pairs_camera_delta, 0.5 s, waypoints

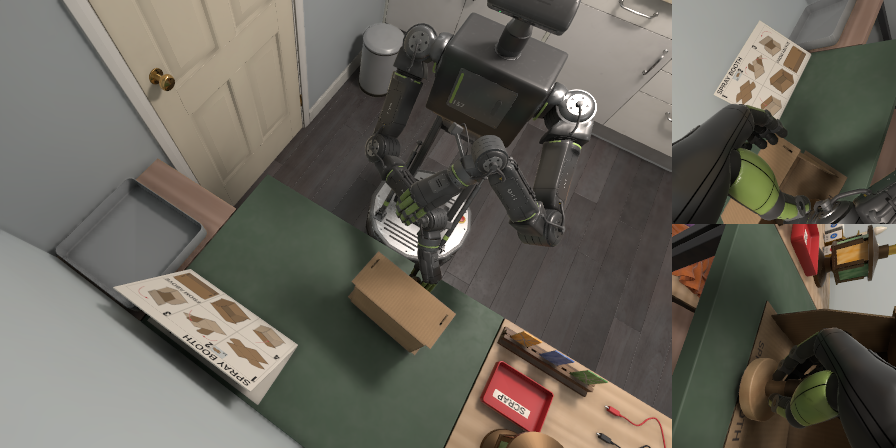R 239 185 1158, -49 60 62, 52 78 -34, 13, tips 15 32 124, 21 60 126, 3 61 125, -12 56 122, -27 57 109. L 203 -44 954, -9 46 88, 95 -24 22, 73, tips 15 -3 124, 21 -91 125, 4 -90 126, -12 -91 122, -28 -93 108. Base. Camera 1177, 3 -40 -91

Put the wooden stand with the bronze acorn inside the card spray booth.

R: position x=-41 y=+47 z=-14 rotation rx=-0.3 ry=+0.3 rz=-0.2 grip=-13 thumb thumb_x=+1 thumb_y=+19 thumb_z=-6 index index_x=-1 index_y=-12 index_z=-5 middle middle_x=+1 middle_y=-7 middle_z=-3 ring ring_x=+0 ring_y=+1 ring_z=+0 little little_x=-1 little_y=+0 little_z=+0 | L: position x=+0 y=+0 z=+0 grip=+1 index index_x=+0 index_y=+0 index_z=+0 middle middle_x=+0 middle_y=-1 middle_z=+0 ring ring_x=+0 ring_y=+1 ring_z=+0 little little_x=+0 little_y=+0 little_z=+1 | base forward=+0 left=+0 turn_left=+0.0
